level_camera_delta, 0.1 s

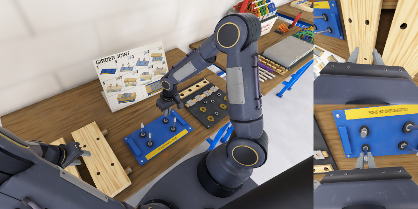R 74 685 531, 0 100 0, -79 0 -61, 12. L -278 664 275, 28 90 34, -76 42 -50, 42. Base. Camera 760, 3 76 65, 100 -3 0

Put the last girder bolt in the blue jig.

R500502500500500500540 L500500500
